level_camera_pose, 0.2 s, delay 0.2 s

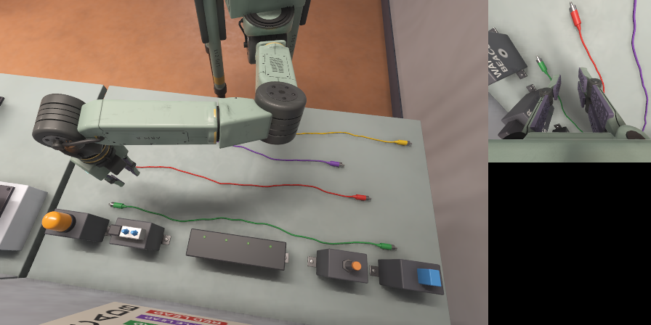R -308 580 203, -7 100 -1, 53 4 85, 30. Base. Camera 677, -1 93 38, 100 1 0
R423645301493600499553504585030 B500500500

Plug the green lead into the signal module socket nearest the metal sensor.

R419650291491599496525506597030
